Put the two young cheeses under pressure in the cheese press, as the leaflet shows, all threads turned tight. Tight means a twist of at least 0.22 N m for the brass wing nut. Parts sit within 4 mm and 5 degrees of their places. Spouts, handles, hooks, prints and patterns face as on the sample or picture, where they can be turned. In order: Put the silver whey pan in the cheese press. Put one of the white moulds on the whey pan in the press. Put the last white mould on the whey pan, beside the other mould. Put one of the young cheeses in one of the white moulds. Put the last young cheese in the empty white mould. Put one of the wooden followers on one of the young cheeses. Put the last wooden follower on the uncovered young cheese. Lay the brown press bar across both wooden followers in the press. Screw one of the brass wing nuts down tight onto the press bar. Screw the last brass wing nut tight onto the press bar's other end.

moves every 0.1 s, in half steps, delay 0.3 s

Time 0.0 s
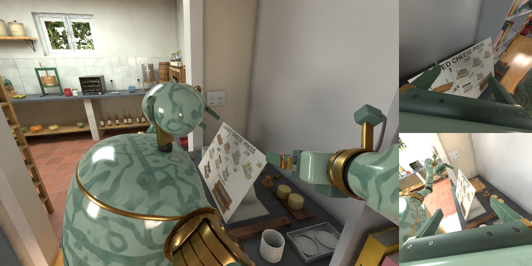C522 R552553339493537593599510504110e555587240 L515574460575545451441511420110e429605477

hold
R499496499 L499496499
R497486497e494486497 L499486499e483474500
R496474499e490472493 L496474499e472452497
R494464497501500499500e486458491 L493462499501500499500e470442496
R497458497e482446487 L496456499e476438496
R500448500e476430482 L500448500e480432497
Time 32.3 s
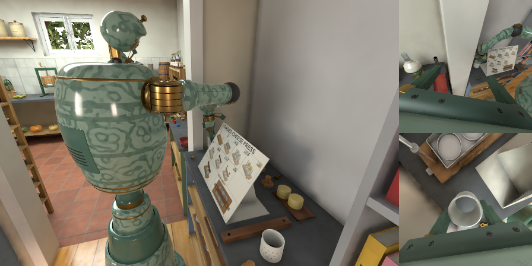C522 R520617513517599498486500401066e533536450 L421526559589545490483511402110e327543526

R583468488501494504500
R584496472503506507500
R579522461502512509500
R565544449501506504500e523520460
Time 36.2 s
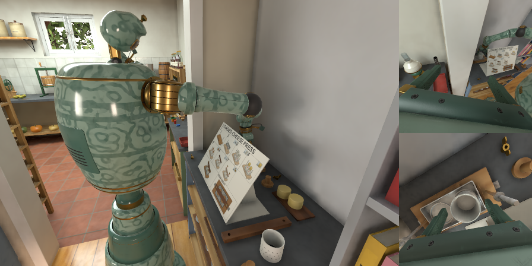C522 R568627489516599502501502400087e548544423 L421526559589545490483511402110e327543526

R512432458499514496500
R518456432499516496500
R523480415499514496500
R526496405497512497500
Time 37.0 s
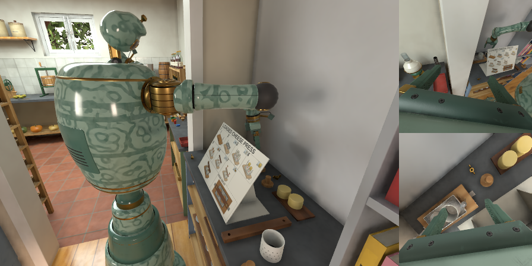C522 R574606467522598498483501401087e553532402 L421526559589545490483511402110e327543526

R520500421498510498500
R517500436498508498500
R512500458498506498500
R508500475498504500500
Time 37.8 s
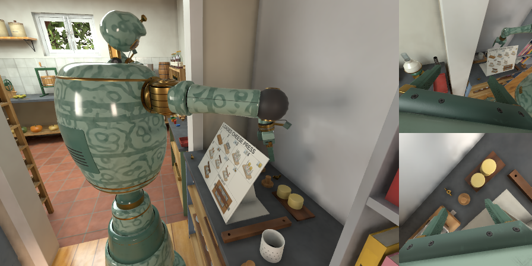C522 R583606439525596493471501404087e550532376 L421526559589545490483511402110e327543526

hold
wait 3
Re498512498
Re497522495
R500500498e497522495
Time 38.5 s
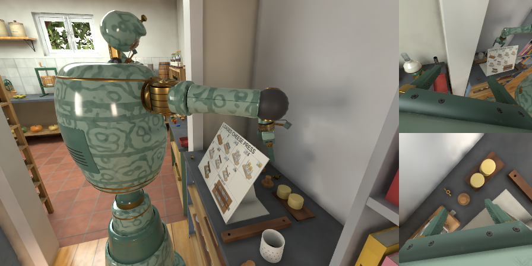C522 R582606439525596493471501404087e550532376 L421526559589545490483511402110e327543526

Re497520495
Re497518495
R500498500e497522497
R500498502e497522497
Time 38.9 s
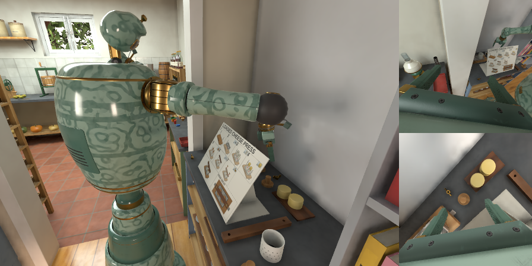C522 R583606439525597493471501404087e549536375 L421526559589545490483511402110e327543526

R500500500500500498500e497522497
Re496524499
R500498500e496526501
R500498502e494528499
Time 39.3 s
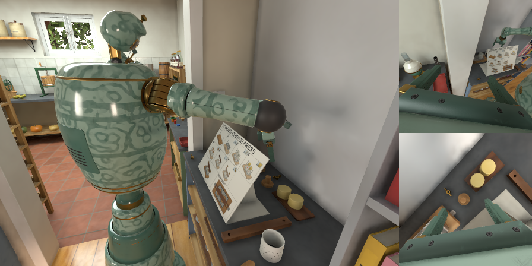C522 R583606439525597493471501404087e548540374 L421526559589545490483511402110e327543526

R500500502500498500500e494532501
R500500502e491538502
R500498502e489542504
Re487548505
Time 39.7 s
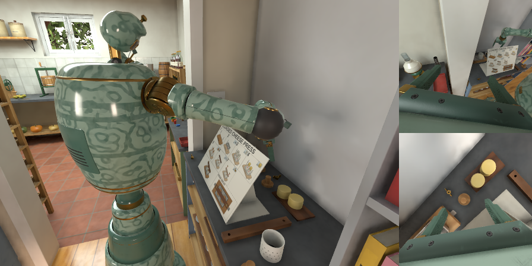C522 R583606439526596493470501405087e547546374 L421526559589545490483511402110e327543526

R500498502e483556511
Re480562516
R500500502e475566521
Re477554519
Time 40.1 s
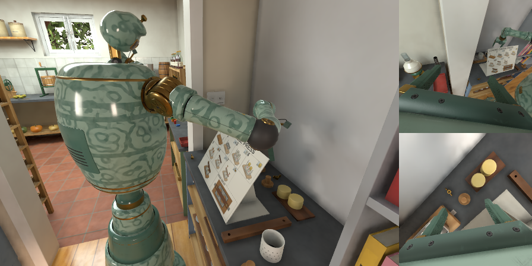C522 R583606439525596493471501404087e545555374 L421526559589545490483511402110e327543526

hold
hold
hold
R506496485
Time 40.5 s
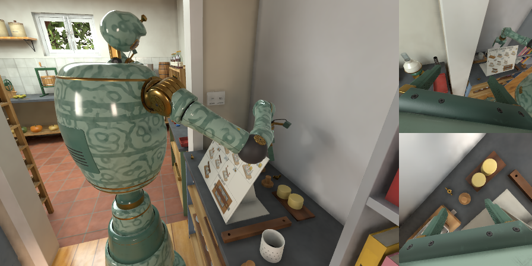C522 R583606439525597493470501404087e540568378 L421526559589545490483511402110e327543526

R510496465498504498500e496494472
R516498440499508496500e491488457
R522500421498510498500e487482442
R525498409498512498500e481482438
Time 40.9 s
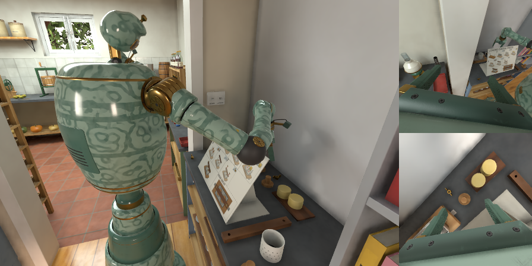C522 R583606438526596493470501404087e540568377 L421526559589545490483511402110e327543526

R526498403497512495500e472494442
R527498399497512495500e466504449
R527500400497514497500e464512459
R527500400497514495500e464518467
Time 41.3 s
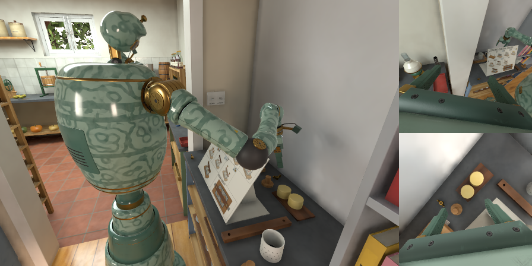C522 R588606422527596490463501407087e537566365 L421526559589545490483511402110e327543526

R521504400497514495500e462522471
R500514402497514497500e451530470
R476526406497514497500e439538470
R458536414495514495500
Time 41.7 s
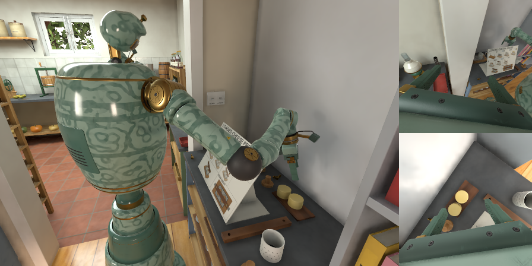C522 R594606399530595486454501411087e529568356 L421526559589545490483511402110e327543526

R448542421495514495500
R444544422497514497500
R442544423497514497500
R442542423497512497500e414524480
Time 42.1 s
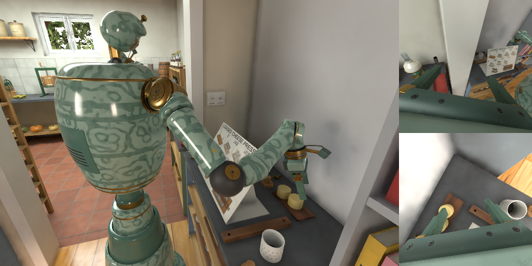C522 R590611378531593481445501416087e516575349 L421526559589545490483511402110e327543526

R444540424497512497500
R448538431497512497500
R455534438497512497500
R468526454498508500500
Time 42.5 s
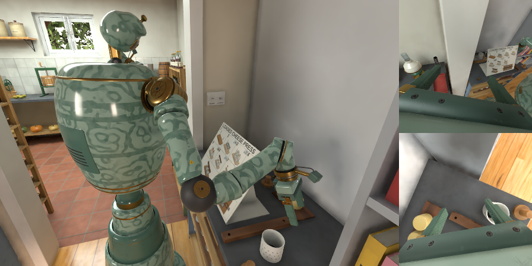C522 R578620361531592475437501422087e497581343 L421526559589545490483511402110e327543526

R478518470498506500500
R489508485
hold
hold
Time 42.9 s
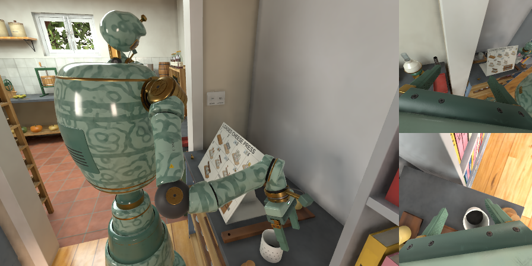C522 R568628347531591471431500428087e483582340 L421526559589545490483511402110e327543526

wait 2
R487502511e488510506
R474506523e479512510
R467508529e475512509
R466514531502500500500e473512508
